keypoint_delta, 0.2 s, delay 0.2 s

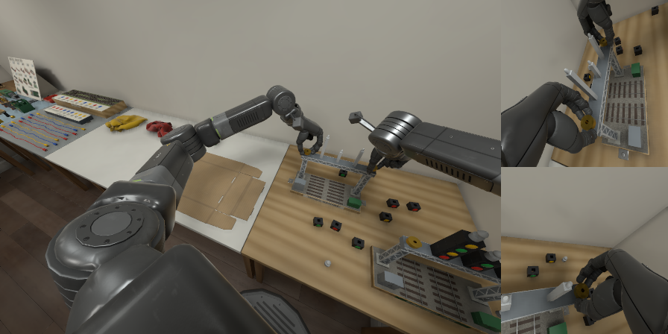R 381 419 382, 0 100 7, 87 -3 49, 22, tips 11 26 125, 24 64 126, 6 63 125, -10 41 64, -22 39 58. L 189 420 469, 4 100 -6, -99 3 -16, 22, tips 16 -27 125, 24 -64 125, 6 -65 125, -10 -43 56, -22 -42 51. Base. Head 40 43. Camera 587, -3 73 69, 100 5 0

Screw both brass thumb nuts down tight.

R508499504507500467470501520t503497499i500505500m500505500r500500502l500500501 L497498495519500482497500538t499502499i500498500m500497500r500500500l500500500 B500500500 E499500
